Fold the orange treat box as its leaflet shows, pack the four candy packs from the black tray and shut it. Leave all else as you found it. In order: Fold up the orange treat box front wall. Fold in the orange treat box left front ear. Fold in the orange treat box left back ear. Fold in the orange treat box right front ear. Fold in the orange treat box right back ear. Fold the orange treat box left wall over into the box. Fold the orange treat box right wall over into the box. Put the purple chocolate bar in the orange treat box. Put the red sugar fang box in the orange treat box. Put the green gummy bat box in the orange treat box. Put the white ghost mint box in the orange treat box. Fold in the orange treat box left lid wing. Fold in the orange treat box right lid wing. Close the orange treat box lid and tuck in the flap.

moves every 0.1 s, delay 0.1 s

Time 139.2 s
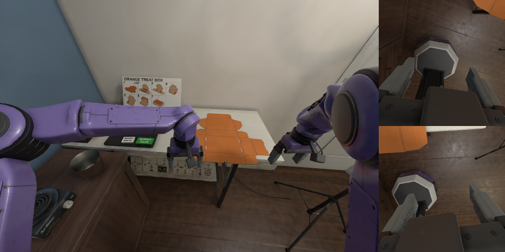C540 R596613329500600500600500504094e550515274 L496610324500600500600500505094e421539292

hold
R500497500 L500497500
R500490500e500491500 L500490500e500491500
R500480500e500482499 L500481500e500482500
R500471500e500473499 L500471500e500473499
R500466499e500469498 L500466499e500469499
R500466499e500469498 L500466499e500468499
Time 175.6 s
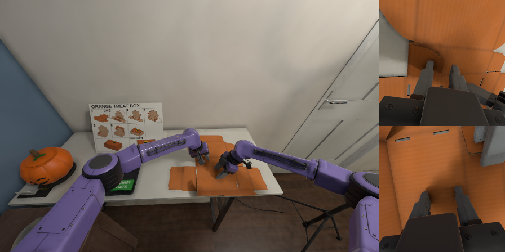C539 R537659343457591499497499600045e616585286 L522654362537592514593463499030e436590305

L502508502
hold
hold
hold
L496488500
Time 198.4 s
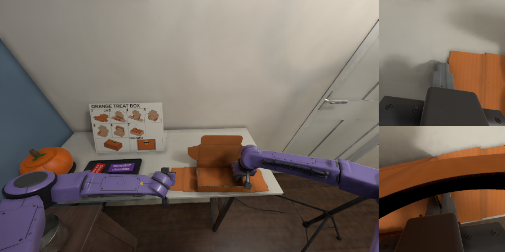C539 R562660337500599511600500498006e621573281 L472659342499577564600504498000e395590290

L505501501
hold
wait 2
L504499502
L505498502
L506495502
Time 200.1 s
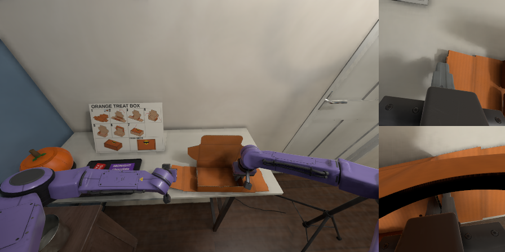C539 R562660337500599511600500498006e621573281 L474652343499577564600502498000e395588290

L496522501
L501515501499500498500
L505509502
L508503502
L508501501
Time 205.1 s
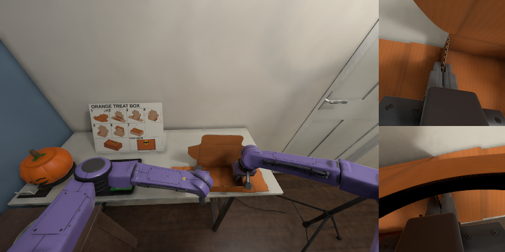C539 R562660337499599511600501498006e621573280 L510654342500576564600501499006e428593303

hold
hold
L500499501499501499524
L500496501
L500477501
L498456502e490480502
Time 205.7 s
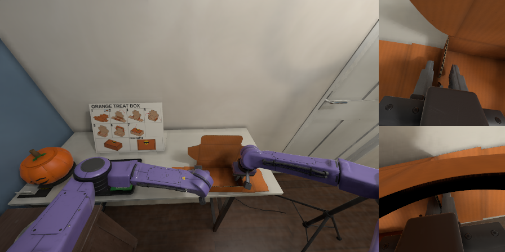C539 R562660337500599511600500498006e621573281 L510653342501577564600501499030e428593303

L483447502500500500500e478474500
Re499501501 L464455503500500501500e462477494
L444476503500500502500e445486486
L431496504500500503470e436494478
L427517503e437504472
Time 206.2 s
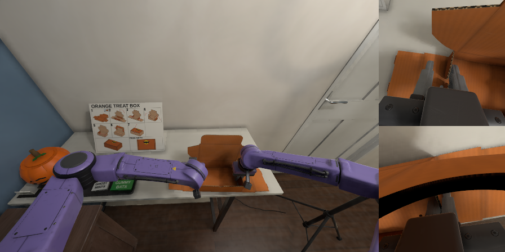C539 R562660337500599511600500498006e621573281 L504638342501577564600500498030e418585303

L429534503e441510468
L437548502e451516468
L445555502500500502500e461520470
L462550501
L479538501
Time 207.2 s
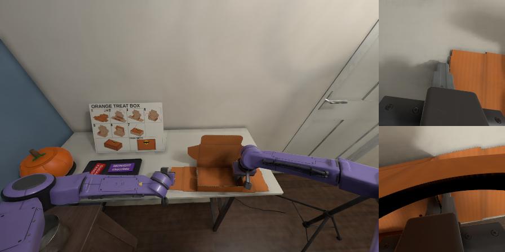C539 R562660337500599511600500498006e621573281 L472659342498576565600504498000e395592289

L508501501
hold
hold
hold
L504501502499500499500
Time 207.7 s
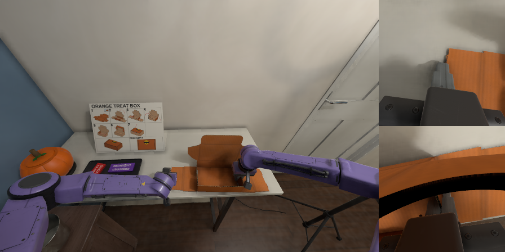C539 R563660337500599511600500498006e621573281 L474659342498576565600504498000e397593290

hold
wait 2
L505500502500500498500
L505500502500501497500
L506498502500501494500
L506495502500501492500
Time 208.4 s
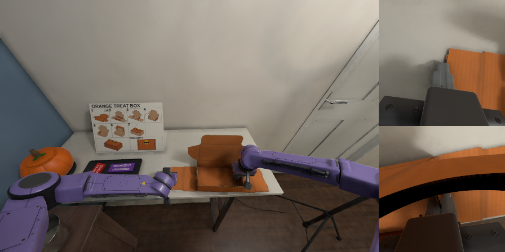C539 R563660337500599511600500498006e621573281 L474659343498577564600503499000e397592290

L507490501500501487500
L508485501500501484500
L511481501499500481500
L514480501499500481500
L513484501499500485500
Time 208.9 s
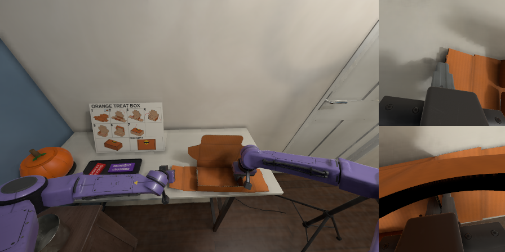C539 R563660337500599511600500498006e621573281 L475655343511576564599487498000e392591287

hold
hold
hold
hold
hold
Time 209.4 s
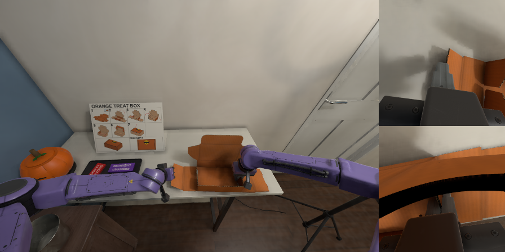C539 R563660337500599511600500498006e621573281 L477651343518575564597477499000e389590284

L512497501500501493500
L518492501499501488500
L524489500499501487500
L525490500499501489518
L524490500500500492500e507505505
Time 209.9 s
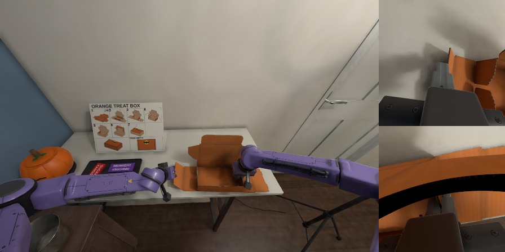C539 R563660337500599511600500498006e621573281 L481648343526573564595468498000e388590284

L523491500500500493534e507507505
L523492501500500492500e509506506
L523493501499500492519e508505506
L525494501499501491500
L528497501499501492515
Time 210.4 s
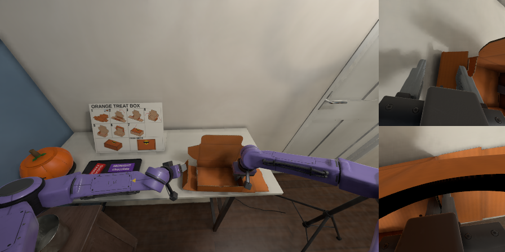C539 R562660337500599511600500498006e621573281 L488645342532570564591460499055e391592286

L531500501500500493500
L534502501500500493500
L533502500500500494500
L531500500500500495492
L530500500499501498500
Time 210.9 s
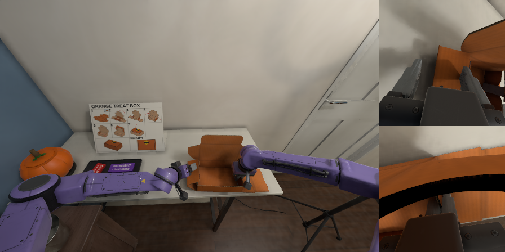C539 R562660337500599511600500498006e621573281 L500644342539566564587450499069e397595290

L529499500500501502490
L528501501500501506500
L526504501500500509497
L520509501500500512500e532502515
L514514501500500513500
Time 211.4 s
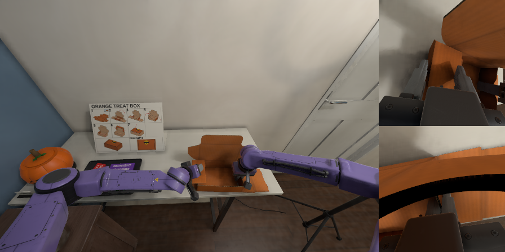C539 R563660337500599511600500498006e621573281 L509644342537567564588453498049e407596296

L507517501500500513500
L503519502500500512500
L501519502500500514500
L500519502500500517493
L499518502500500520500
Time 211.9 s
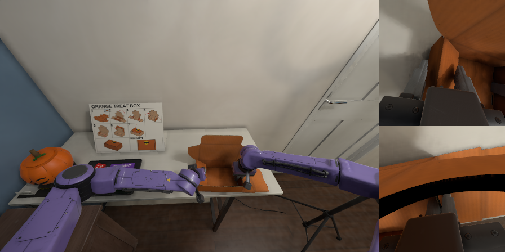C539 R562660337500599511600500498006e621573281 L513650342525573564595469498049e416597299

L498517502500500523492
L497513502500500522500e529499507
L496508501500500519491
L495504501500500514500
L494501502500500508490
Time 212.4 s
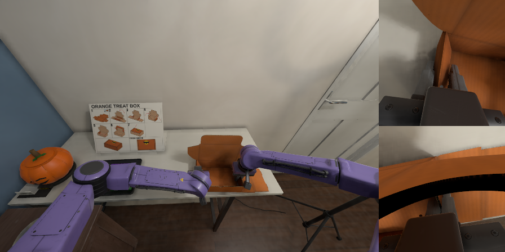C539 R562660337500599511600500498006e621573281 L512655342505576564600495498028e426596302

L494500502
L496498502499500502490
L496497502499499501490
L498497502500499501492
L498497502500500501493
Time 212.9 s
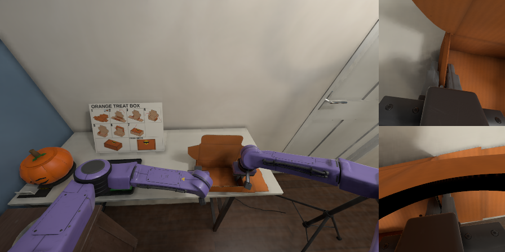C539 R562660337499599511600501498006e621573281 L510654342502577564600500498014e427595303

L499496502500500500493
L499496502500500500493
L499497502500500500493
hold
hold
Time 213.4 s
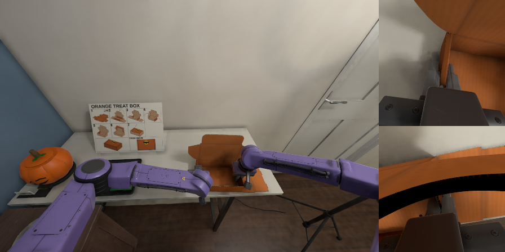C539 R562660337499599511600502498006e621573280 L510654342501577564600501498013e428594303

hold
hold
hold
L499501502500500499508
L499504502
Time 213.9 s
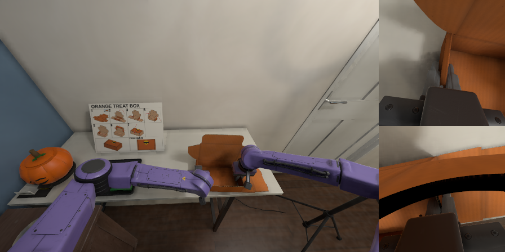C539 R562660337499599511600502498006e621573280 L510654342500577564600501498013e428594303

L498508502
L497511502
L497513502
L497515502
L497518502e498510497
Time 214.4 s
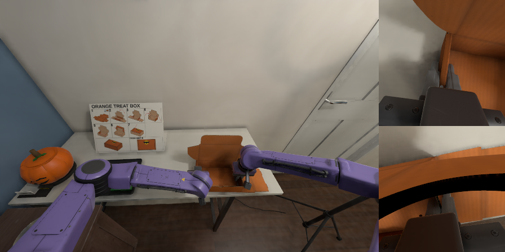C539 R562660337500599511600500498006e621573281 L510655342501576565600500498013e428595303

L496520502499500500508
L497518502
hold
hold
hold
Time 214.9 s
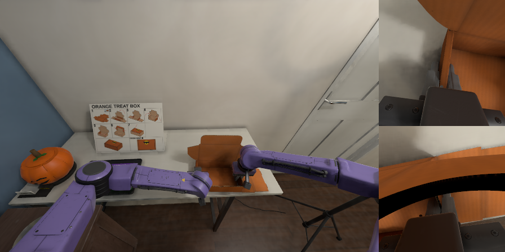C539 R562660338500599511600500498006e621573282 L510657342501577564600500499014e428596303

hold
L497512503
hold
hold
R500502503
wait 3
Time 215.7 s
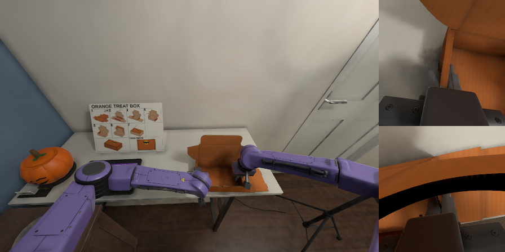C539 R562660337500599511600500498006e620573282 L509657342501578563600500498014e427596303

R500501502
hold
hold
hold
R500502502500500500524
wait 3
R500497502
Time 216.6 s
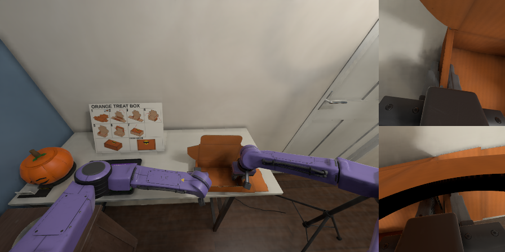C539 R562660337500599511600500498030e620573281 L509658342501578563600500498014e427596303

R501477501
R504456500501500500500
R514442501506500500500
R528443503513500499500
R549460507524500498500
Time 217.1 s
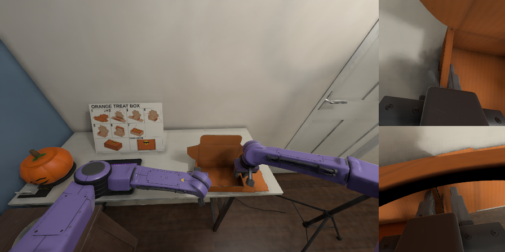C539 R563651337500599513600500498030e623570277 L509658342502578563600499498014e427596302

R566481510533500497470
R575504510537500497500
R576523508535500497500
R569541506529500497500
R559552504522499497500e500520451
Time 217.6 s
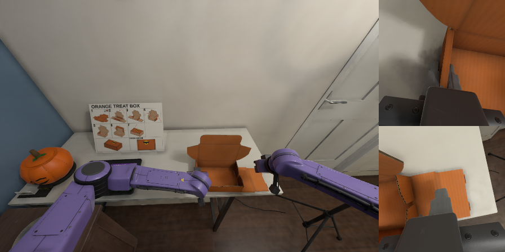C539 R582642339502590544600499498000e634580248 L509658342502578563600500498014e426596303

R539548502
R521537500507499498500
R507523500
R499514501
R495508502
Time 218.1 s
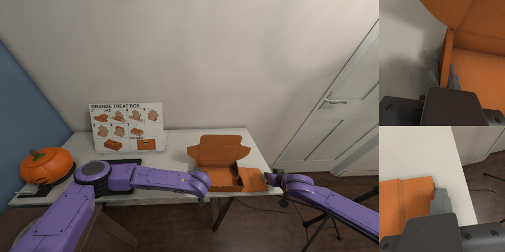C539 R600658340504576564600497498000e634584236 L509657342502578563600500498014e426596302

R493505502
R492503502
R491503502
hold
hold
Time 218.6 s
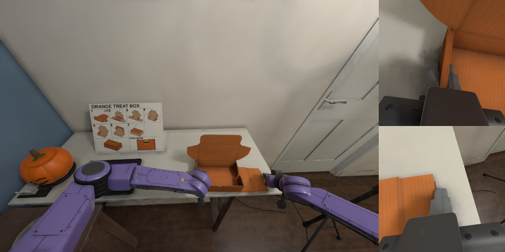C539 R599659340504576565600496497000e634584238 L509657342501578563600500498014e426596303

hold
hold
R495503503
hold
R494501503
R494499503
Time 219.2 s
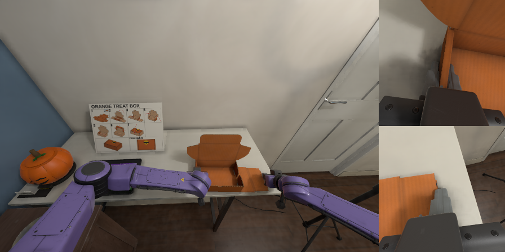C539 R598659340505576565600496497000e634584239 L509657342501578563600500498014e426596303

R494494503
R493489502
R491483501
R488479501
R485477502
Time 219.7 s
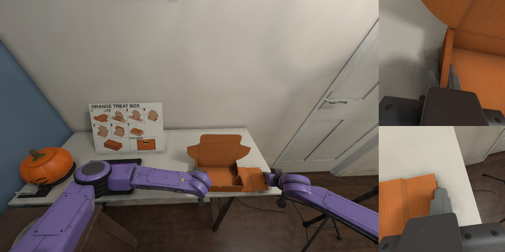C539 R598655340505576565600496497000e634584237 L509657342501578563600500498014e426596303

R484478502
R492484502500499503500
R503495502500499505500
R513512501500500507500
R519526501500500507500
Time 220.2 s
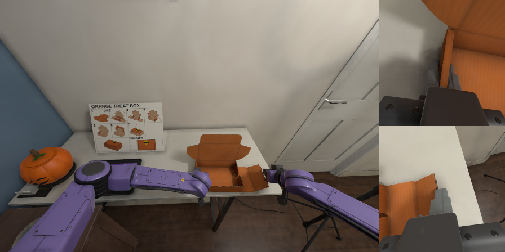C539 R596649340503576565600498498000e634585235 L509657342501578563600500498014e427596303

R515532501
R509530502500500503500
R501522502
R496513502
R493506502
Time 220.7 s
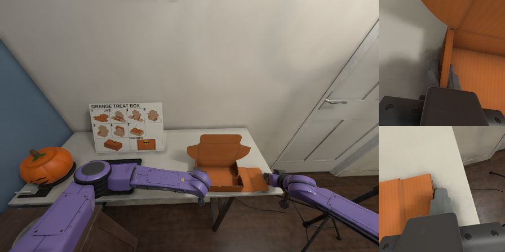C539 R600658340499576565600504497000e634585235 L509657342501578563600500498014e427596302

R493503502
R493503502
hold
hold
hold
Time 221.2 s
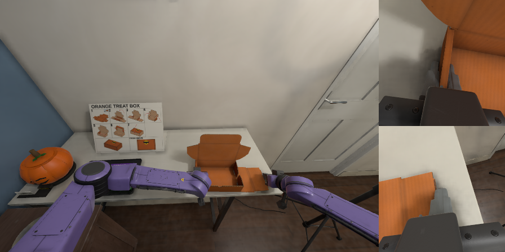C539 R599659340500576565600503497000e634585236 L509658342501578563600500498014e427596303

hold
hold
R496499502499499507500
R493494503499499513500
R489486503500499519500
R485478503501500521500
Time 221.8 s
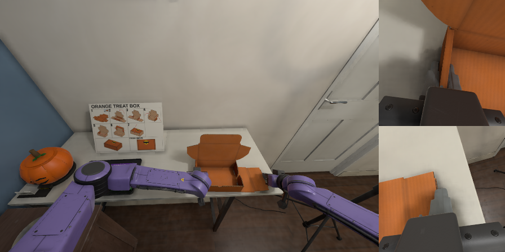C539 R598658340494576564599510498000e634585235 L509657342501578563600500498014e426596302

R480474502501500521500
R476474502501500519500
R474479502500500515500
R474485503500500510518
R476489503500500508500
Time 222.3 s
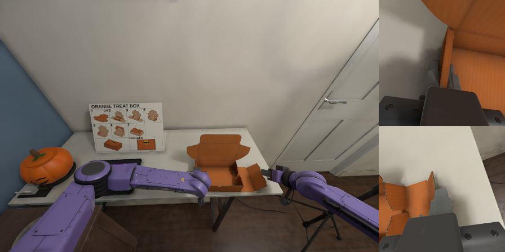C539 R591649340477572565594533498000e633586230 L509658342501578563600500498014e426596303

R478491503500499507524
R478492503500499508500
R477492503500500509519
R475494503500500509500
R472497503500500508515
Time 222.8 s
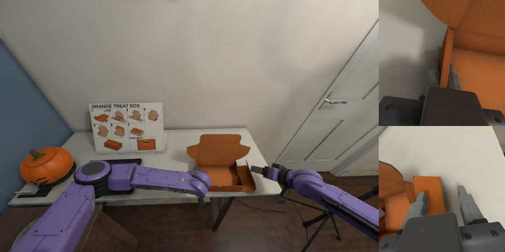C539 R583645340469569565591542498055e633586231 L509658342501578563600500499014e427596303

R469500503500500507500
R467502503500500507500
R468502503500500506500
R468501502500499505493
R470500502499499502500
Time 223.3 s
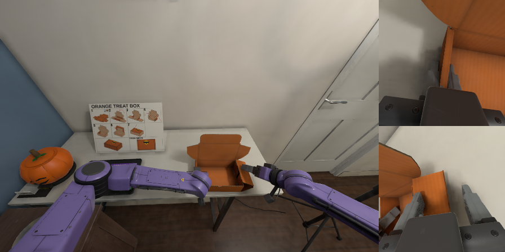C539 R572645341463566566586550498070e634585236 L509658342501578563600500499014e427596303

R471500502499499498487
R472502502499500494500
R474504503500500490497
R481509503500500488500
R487513503500500487500
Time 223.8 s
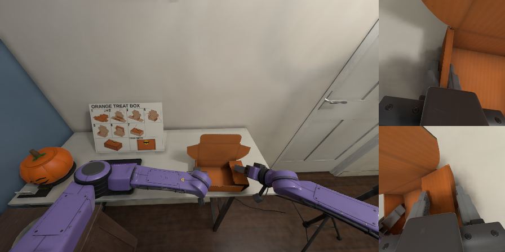C539 R562645341466568566589546498049e634582245 L509658342501578563600500499014e427596303

R493517503499500488500
R497519502499500488500
R500520502499500486500
R501519502499500483493
R502519502499500480500
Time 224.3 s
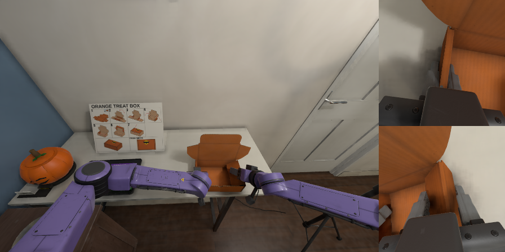C539 R559650341478572565595531498049e632578257 L509658342501578563600500499014e427596303

R504518502499500477493
R503512502499500478500
R504508502499500481491
R504503502499500487500
R506501502500501492491
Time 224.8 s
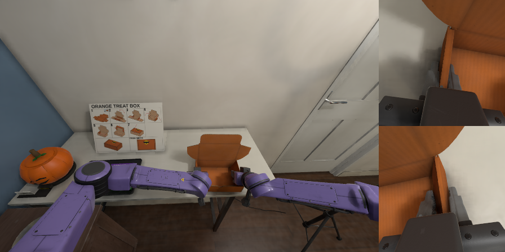C539 R560655341497576565600505498027e628574270 L509658342501578562600500498014e427596302

R507500502
R506499502500501498490
R505498503500500499490
R503498503500500499492
R503497503500500499493
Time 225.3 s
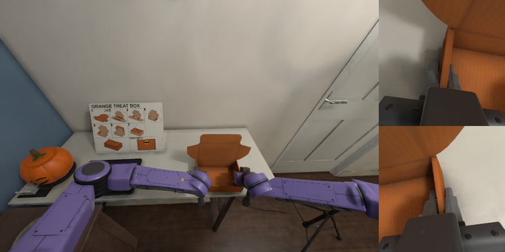C539 R562655341501576565600501498014e627573271 L509658342502578562600499498014e427596302

R503497503500500500493
R503497503500500500493
R503498503500501501493
hold
hold
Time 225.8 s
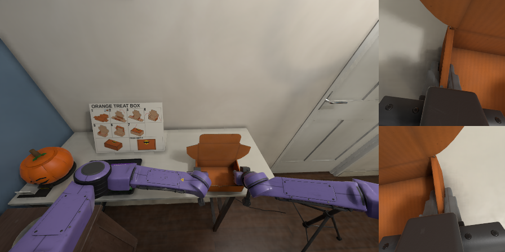C539 R562654341502576565600499498013e627573271 L510658342502578562600499498014e427596302

hold
hold
hold
R502502503500500502508
R501505503
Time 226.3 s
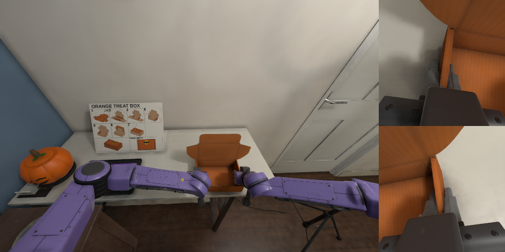C539 R562654341502576565600499498013e627573271 L509658342502578562600499498014e427596302

R502509503
R503512502
R503514502
R503515502
R503518502
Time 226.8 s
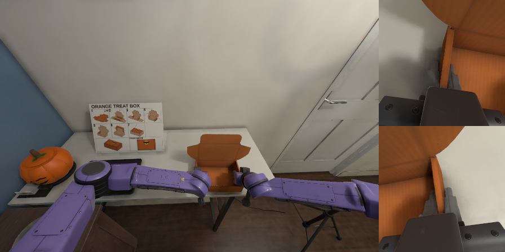C539 R562655341500576565600501498013e627574272 L509658342501578562600500498014e427596303

R504520502499501500508
R504519502
hold
hold
R503514503
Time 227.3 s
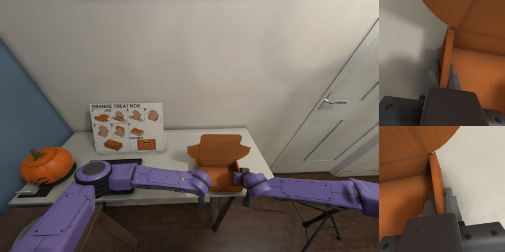C539 R562657341501577563600500498014e626574273 L509658342501578562600500498014e427596303

hold
hold
hold
hold
R500508503502501500526 L501505503503500500526
R498498503501501500500 L504495503502500500500
